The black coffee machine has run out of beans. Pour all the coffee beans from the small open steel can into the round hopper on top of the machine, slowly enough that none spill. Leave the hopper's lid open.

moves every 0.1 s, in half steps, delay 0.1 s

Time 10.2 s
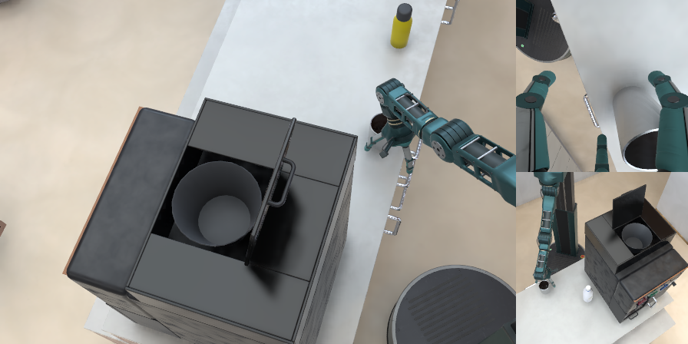C566 R562944462500600500456500590148t500416653i573542653m427542653e586861426

hold
R498498502502502498500
R493496503505506497500
R487490504507512495500
R480484509510518492500
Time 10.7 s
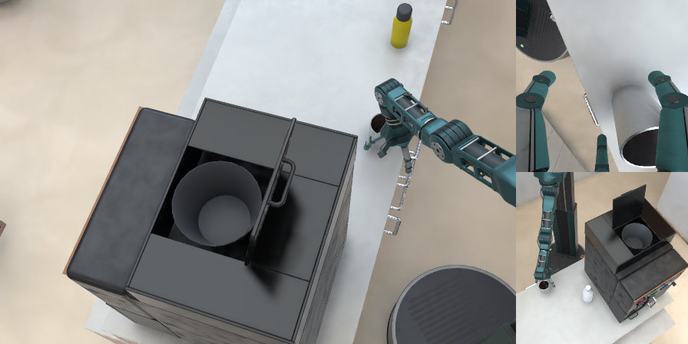C566 R560942463502600503460498592148t500416653i573542653m427542653e585861425

R476482512512526492500
R473480515513530494500
R476480518513534498500
R480480521511534504500
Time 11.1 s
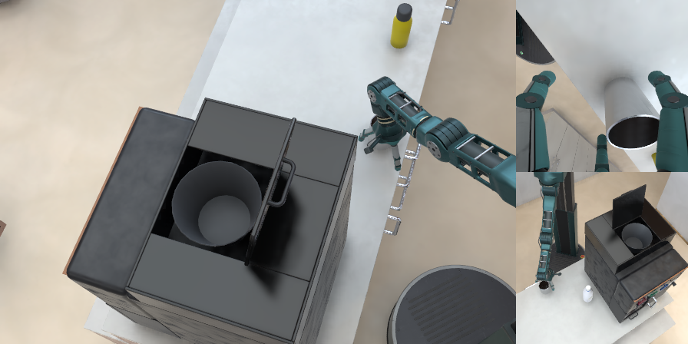C566 R555938466508599511481491598148t500416653i573542653m427542653e582858425

R488486522508532512500
R492488521505530519500
R494492521503526527500
R498496520503520531500
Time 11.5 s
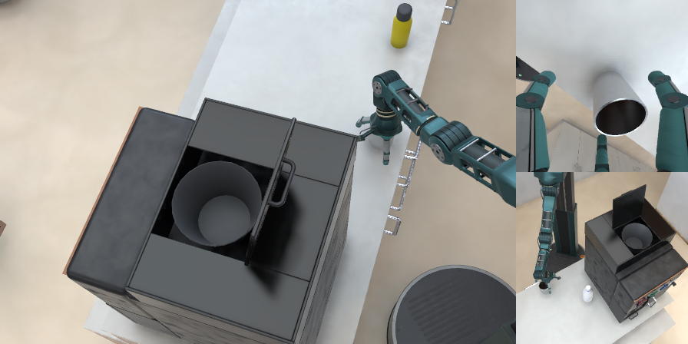C566 R553936471499599514505486599148t500416653i573542653m427542653e588864424

R501496518504516533500
R503498515504514533500
R506500513504512535500
R506500513506510536500
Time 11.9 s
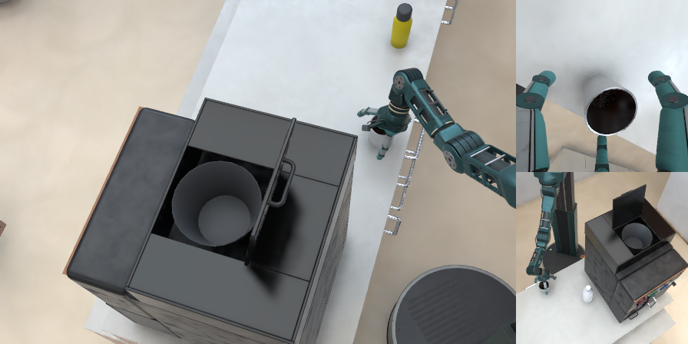C566 R552935474476595518519486597148t500416653i573542653m427542653e597872421

R506500511506510536500
R506500509508510536500
R508500510508510536500
R509502508508510534500
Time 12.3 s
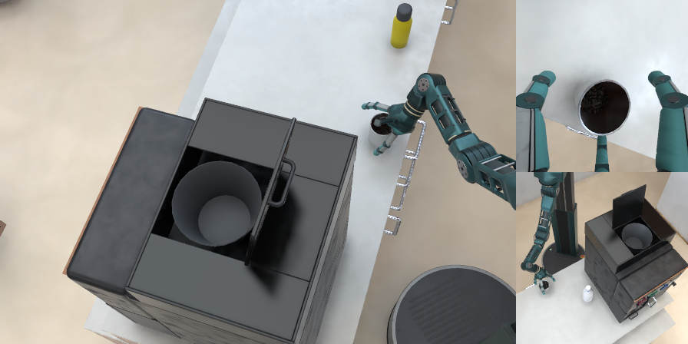C566 R553935477454585526530488595148t500416653i573542653m427542653e606880416

R509502508510510534500
R507502505510512534500
R507502505510512534500
R507504505510514532500
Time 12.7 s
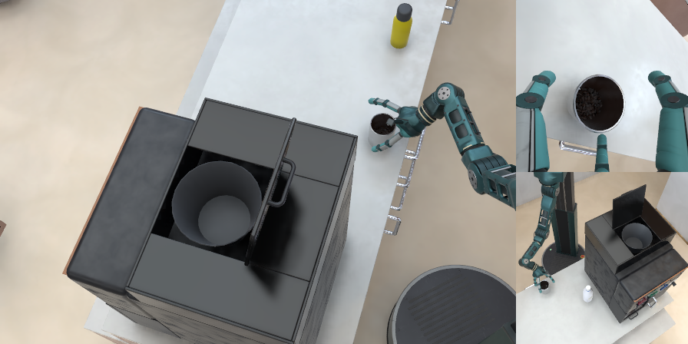C566 R554934478439571534539490591148t500416653i573542653m427542653e611884412

R509504504510514532500
R509502504512516533500
R508504503513518531500
R506504503511518530500
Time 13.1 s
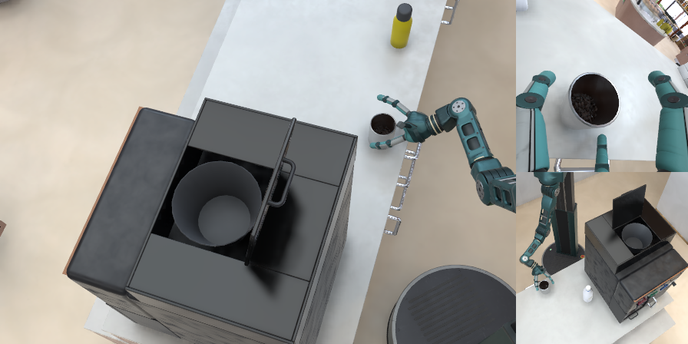C566 R556934480428551547552493585148t500416653i573542653m427542653e616888405

R506502501509516528500
R506504501506514521500
R504504501505512515500
R504502501504508511500
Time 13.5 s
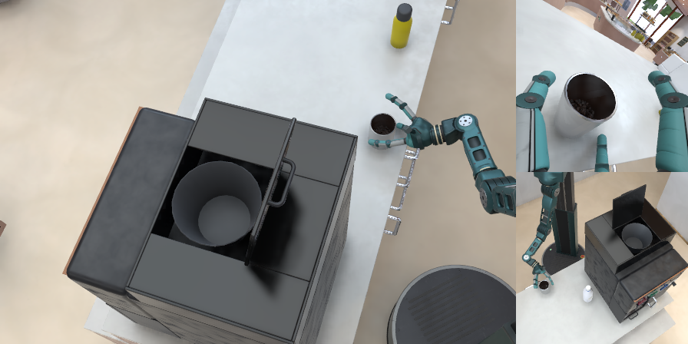C566 R557935481427534559563499578148t500416653i573542653m427542653e619891399

R502502500501506506500
hold
hold
hold
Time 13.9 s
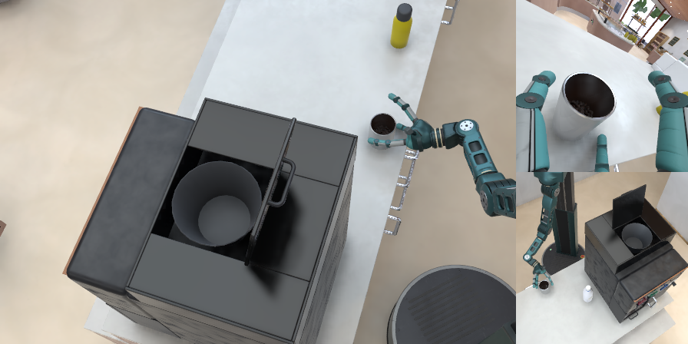C566 R557935481428531561565500576148t500416653i573542653m427542653e619892398

hold
R503502505t500503500i497498500m503498500
R504506509t500505500i496498500m504498500
R505506507i496498500m504498500
R502506502t500504500i496498500m504498500
R500506500t500503500i496498500m504498500
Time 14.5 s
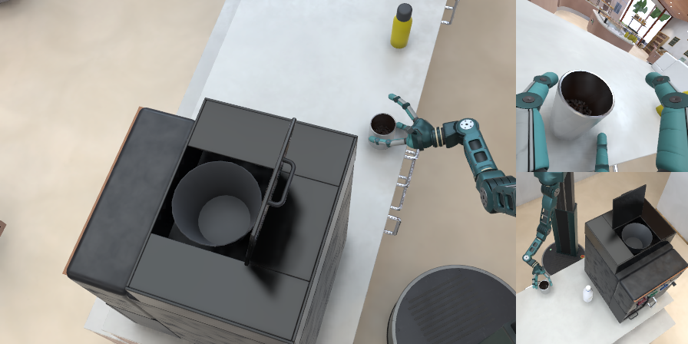C566 R558936482427531561565500576142t500421653i568540653m432540653e619891400

R500504500t500503500i496498500m504498500
R500504500t500503500i497498500m503498500
R500504500t500503500i497498500m503498500
R500504500t500503500i497498500m503498500
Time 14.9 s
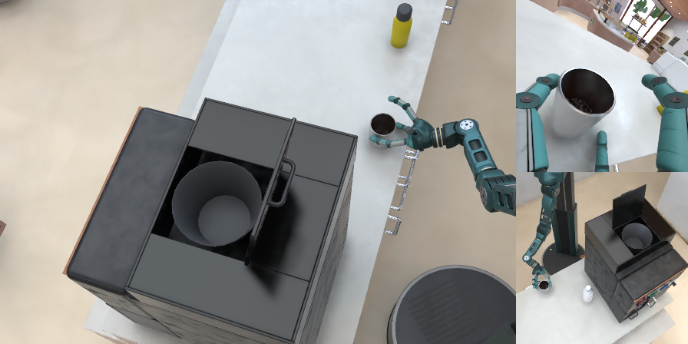C566 R558937482427531561565500576132t500424653i564537653m436537653e619891401

R500504500t500503500i497498500m503498500
R500506502t500498500i497498500m503498500
R500506502i497498500m503498500
R500504500i497498500m503498500
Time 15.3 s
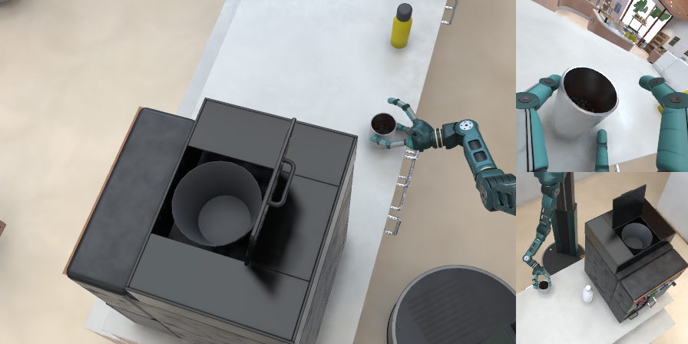C566 R558938482428531561565500576125t500427653i561535653m439535653e619890402

R500504498i497498500m503498500
R500506498i497498500m503498500
R500506500i496498500m504498500
hold
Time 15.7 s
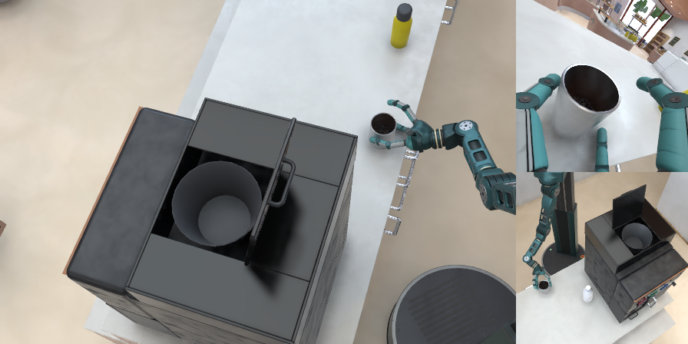C566 R558939482428531561565500576121t500424653i557533653m443533653e618890402

R500504500i496498500m504498500
R500504500i496498500m504498500
R500504500i496498500m504498500
R500504500i496498500m504498500
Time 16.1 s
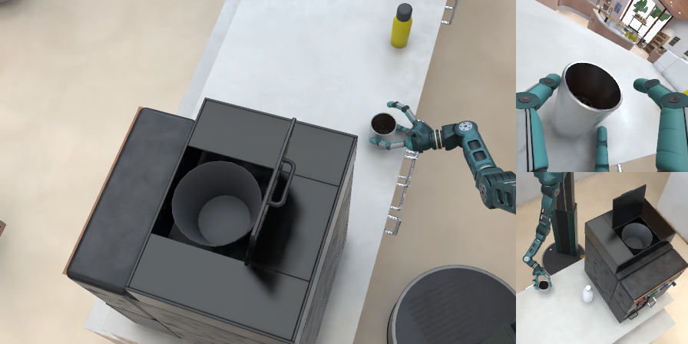C566 R558940482427531561565500576115t500424653i553531653m447530653e618890403

R500506500i496498500m504498500
Ri496498500m504498500
R500504502i496498500m504498500
R500506500i496498500m504498500
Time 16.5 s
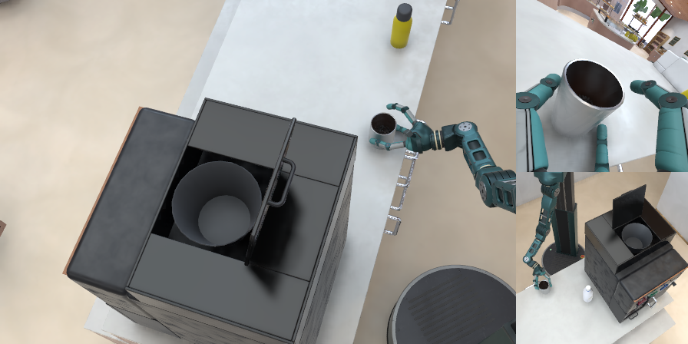C566 R558941482427531561565500576108t500424653i548528653m452528653e618889404

R500506500i496498500m504498500
R500504500i496498500m504498500
R500504500i496498500m504498500
R500506500i496498500m504498500
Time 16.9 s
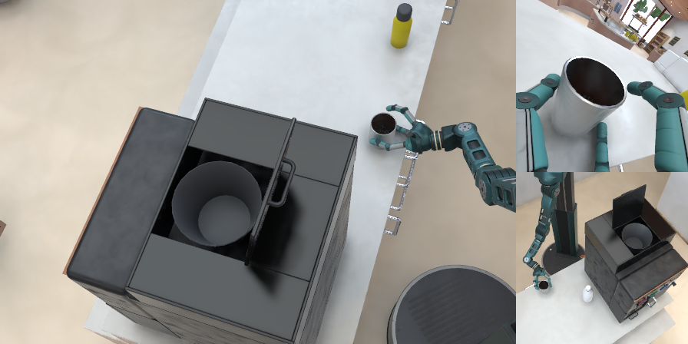C566 R558942482428531561565500576102t500424653i544525653m456525653e618888405

Ri496497500m504497500
R500504500i496497500m504497500
Ri496497500m504497500
Ri495497500m505497500
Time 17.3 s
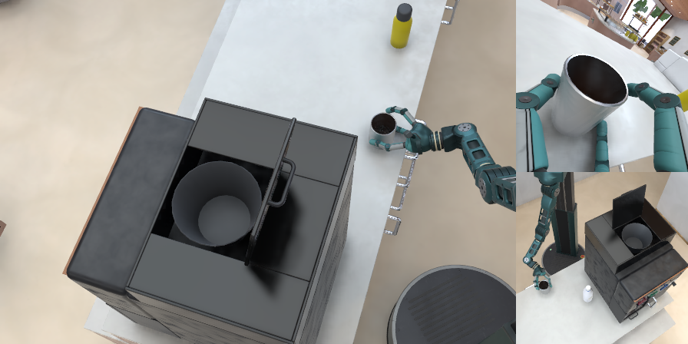C566 R558943482428531561565500576095t500424653i540523653m460523653e618888406

Ri495497500m505497500
Ri495497500m505497500
Ri495497500m505497500
Ri495497500m500500499
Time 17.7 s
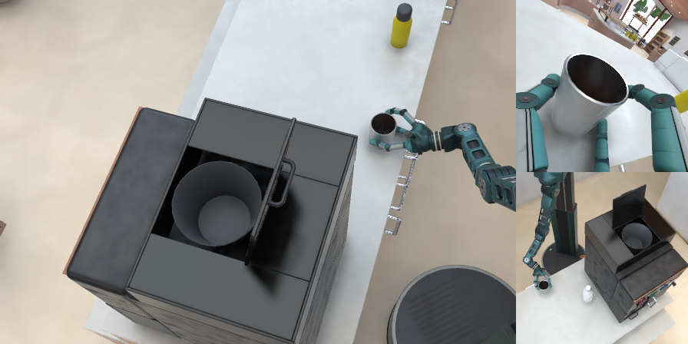C566 R558943482428531561565500576086t500424653i534519653m466520653e618888406

Ri495497500m499501500
Ri495497500
Rt500512501i497498499m504498500
Rt500520500i491495496m511494497
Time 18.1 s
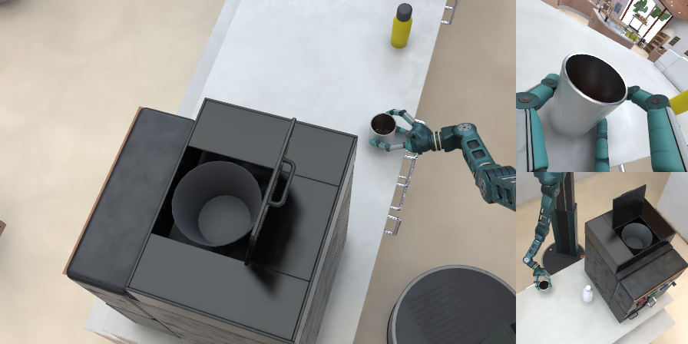C566 R558943482428531561565500576083t500424653i529517653m466520653e618888406

Rt500524500i485491494m517490495
Rt500523500i482489492m518490493
Rm517490494
Ri483490493
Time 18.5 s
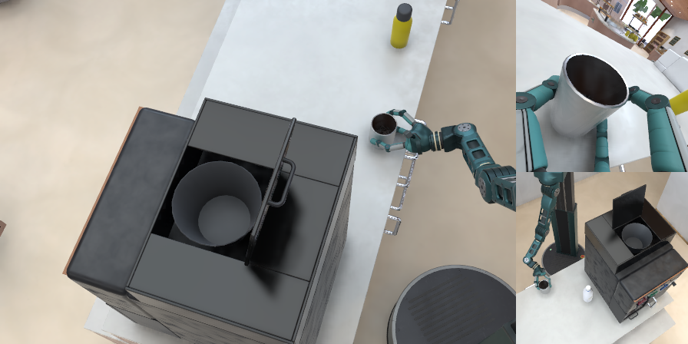C566 R558943482428531561565500576076t500428651i528516652m470518652e618888406

Ri484491494m514492495
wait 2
R500496498
R500490500
R496478501
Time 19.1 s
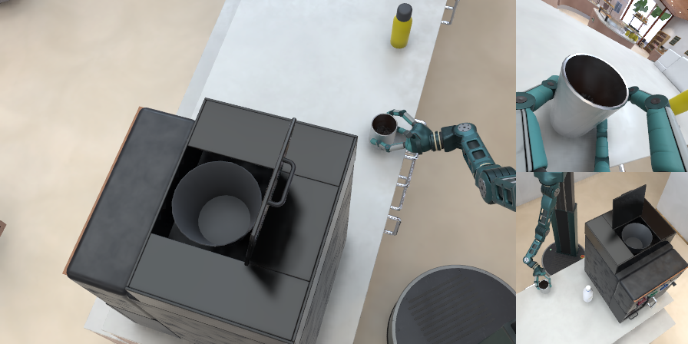C566 R558943482428532561565500576076t500428651i527516652m470517651e618888405

R491468504502496500500
R478458508502492502500
R463446514502488502500
R448440517504482501500i486491494m513493496
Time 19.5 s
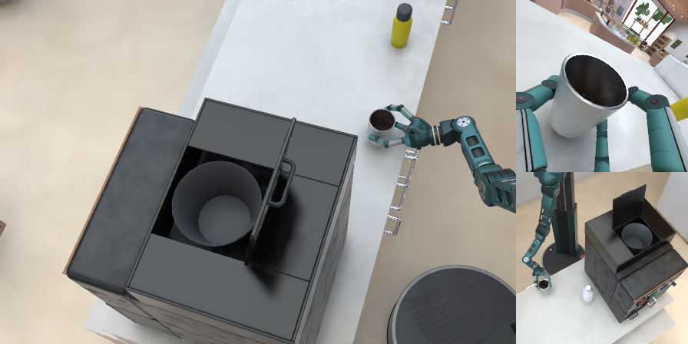C566 R555935483425530559562500579075t500428651i527516652m471517651e618889404

R437436521506478501500
R427432521506476501500i486490494
R423428521506474501500i486490494
R426420517506476499500i486490494
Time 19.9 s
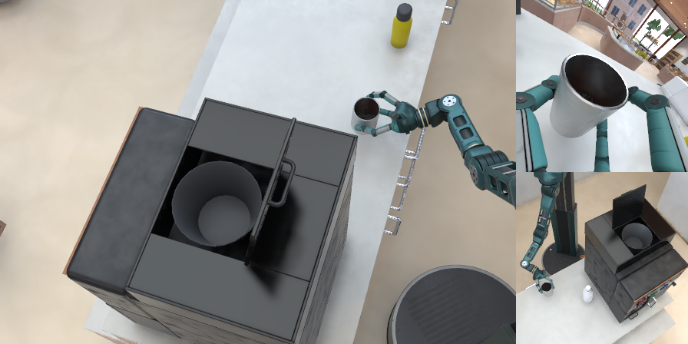C566 R540921487416528547548497588075t500428651i527516652m471517651e612882414

R430414514506478499500i486490494
R433412510507480497500i486490494
R435410509507482497500i486490494
R436408505509482496500i486489494
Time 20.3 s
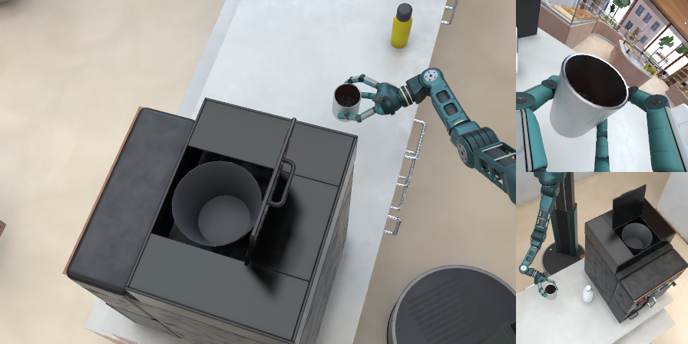C566 R525903490410528534533491594075t500428651i527516652m471517651e604871425

R438406503509484496500i486489494
R441406500509486496500i486489494
R442406496509486496500i487489494
R442404494509488496500i487489494
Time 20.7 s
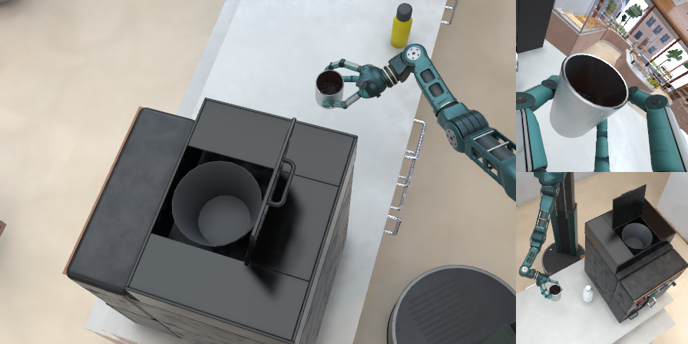C566 R512883490408529525522484596075t500427651i527516652m471517651e596860431

R445402492511488496500i487489494
R445402490511490496500i487489494
R447402488511492496500i487488494
R450402483511492496500i487488494
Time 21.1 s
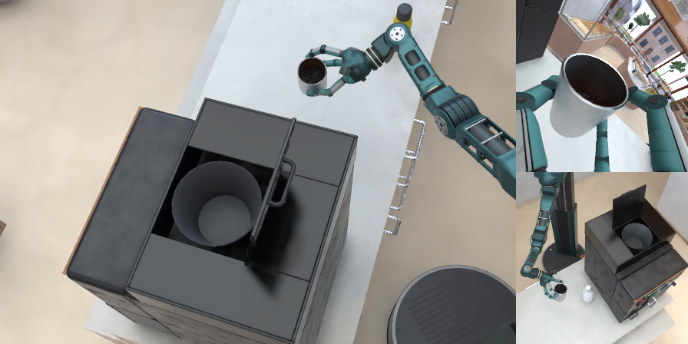C566 R499863489407531520513476596075t500427651i527516652m471517651e587847435

R451400481511492496500i487488494
R451400479511494496500t501524502i487488494
R454402475511496496500t501524502i487488494
R454402471513498498500t501524502i487488494
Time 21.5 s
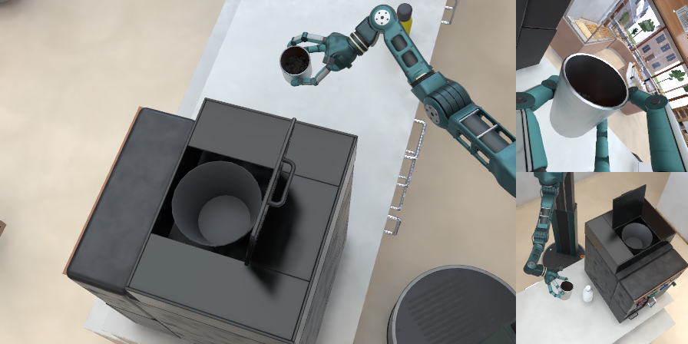C566 R489842484407532518507468594075t500428651i527516652m471517651e579833436

R457402470513498498500t501524502i487488494
R457402466510498500500t501524502i487488494
R460402462510498500500t501524502i487488494
R460402460512498500500t501524502i487488494
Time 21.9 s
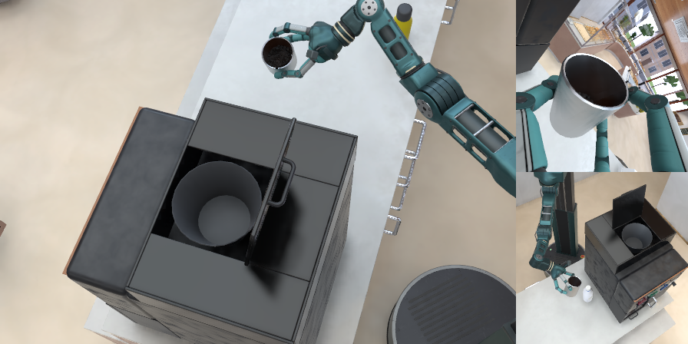C566 R479821478407532520505460591075t500428651i527516652m471517651e572820434

R463404459512500502500t501524502i487487494
R464406453512500502500t501524502i488487494m512493496
R465406449512500502500t501524502i488487494
R465408447511500504500t501524502i488487494
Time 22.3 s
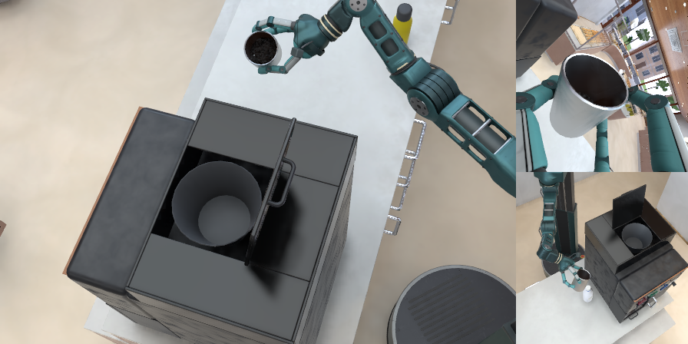C566 R471800468407529522505452587075t500428651i527516652m471517651e566807429

R468410443511500506500t501524502i488487494
R469414437509498506500t501524502i488487494
R467416433509498506500t501524502i488487494
R468420429511498506500t501524502i488487494
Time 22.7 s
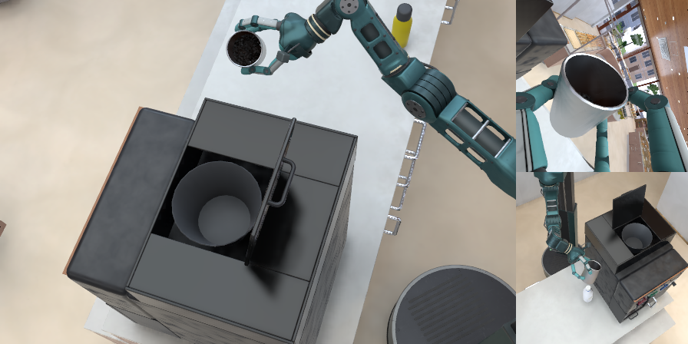C566 R463781456406524523506445583075t500428651i527516652m471517651e561795422

R469426423511496506500t501524502i488487494m511493496
R470434417511494506500t501524502i488487494
R469440413509494506500t501524502i488487494m511493496
R467448411509492506500t501524502i488487494
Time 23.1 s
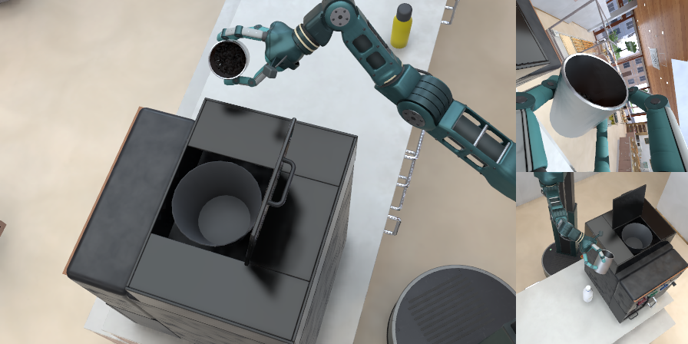C566 R455765437404518522506438578075t500428651i527516652m471517651e555784410

R468460409509490506500t501524502i488486494
R468472405509488504500t501524502i488486494
R469478401509486504500t501524502i488486494
R468490399510486502500t501524502i488486494
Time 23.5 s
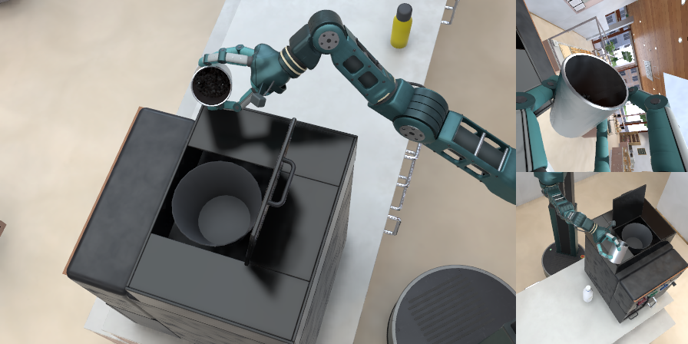C566 R448758416402514515502433574075t500428651i527516652m471517651e551779399

R468500397512484500500t501524502i488486494
R471508401514482501500t501524502i488486494m510493497
R474512410516482503500t501524502i488486494
R479514427516484503500t501524502i488486494
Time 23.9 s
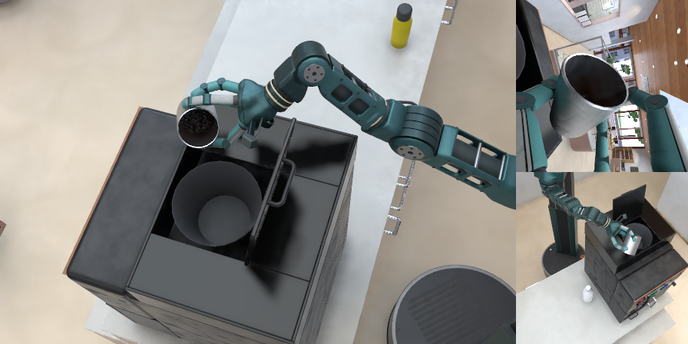C566 R441759395401512504494426567075t500428651i527516652m471517652e548778389

R484512444514488502500t501524502i488486494
R492508466512490502500t501524502i488486494
R497504481510494502500t501524502i488486494
R499500492t501524502i488486494
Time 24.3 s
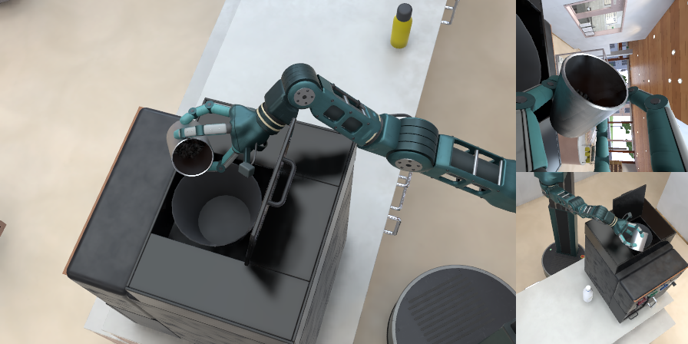C566 R438761386401510498490420559075t500428651i527516652m471517652e547779384

Rt501524502i488486494
R502498500t501524502i488486494m510493497
Rt501524502i488485494m510493497
Rt501524502i488485494m510494497
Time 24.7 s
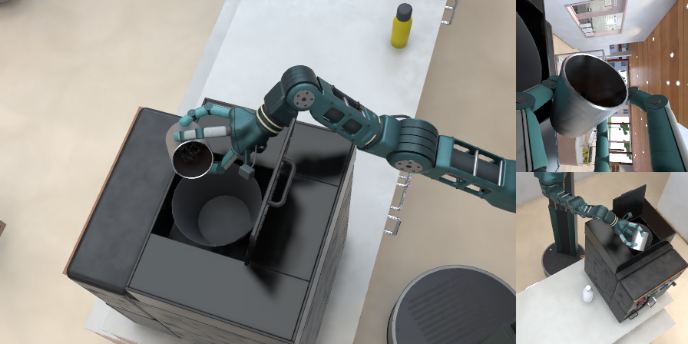C566 R438761385401510498490419558075t500428651i527516652m471517652e546779384

Rt501524502i488485494
Rt501524502i488485494
Rt501524502i488485494
Rt501524502i488485494
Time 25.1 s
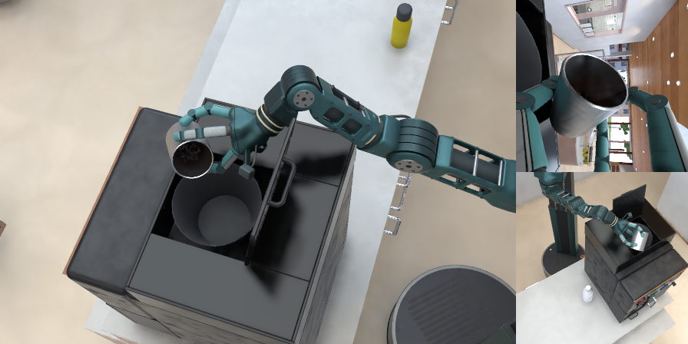C566 R438761385401510498490419558075t500428651i527516652m471517652e546779384

R500498498504498501500t501524502i488485494
R500498498508496503500t501524502i488485494
R499498494515492507500t501524502i488485494
R496500491523490508500t501524502i488485494
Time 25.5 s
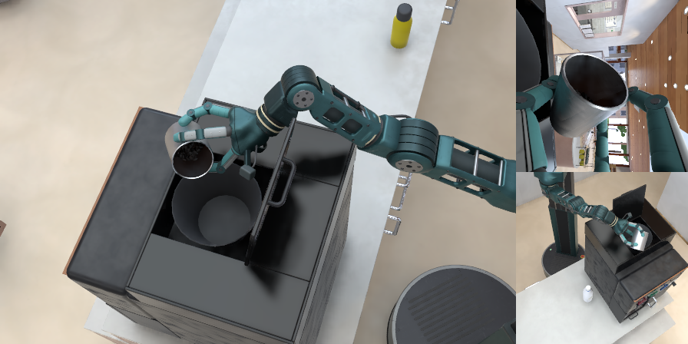C566 R438761385400508495491416553075t500428651i527516652m471517652e546779384

R496498489527488509500t501524502i488485494m509493497
R496500487529486509500t501524502i488485494m509493497
R499500486531484510500t501524502i488485494m509493497
R499500486530484512500t501524502i488485493m509493496
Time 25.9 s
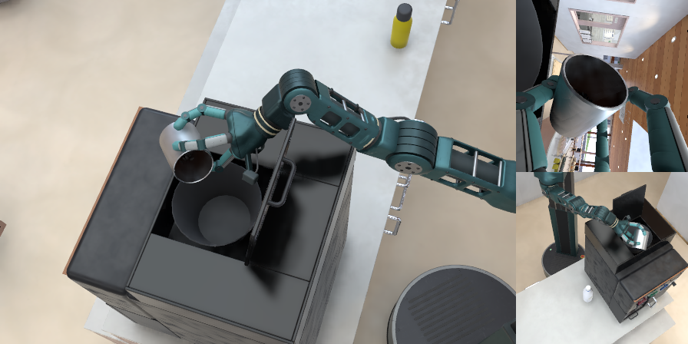C566 R437761382401504487492407536075t500428651i527516652m471517652e546779383

R499498486528486511500t501524502i488485493m509493496
R498500487527488509500t501524502i488485494m509493497
R500498488523488508500t501524502i489485494m509493497
R502500488519488507500t500526501i483490494m517490495
